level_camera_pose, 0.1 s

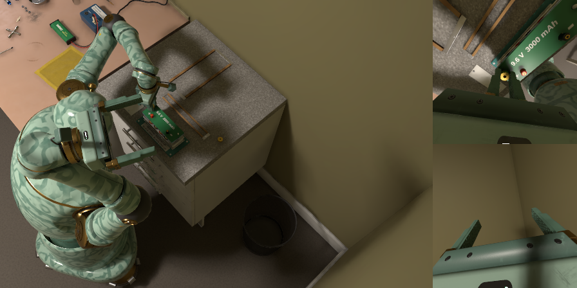R -114 763 423, 95 -10 29, 29 2 -96, 110. L -185 1423 873, 1 100 -1, -31 0 -95, 18. Base. Camera 1508, 4 89 45, 100 -4 0
R471691356595490529529502404110 L454856468501600499469500405018 B500500500

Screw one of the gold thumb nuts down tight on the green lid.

L453856469500600500426500433014
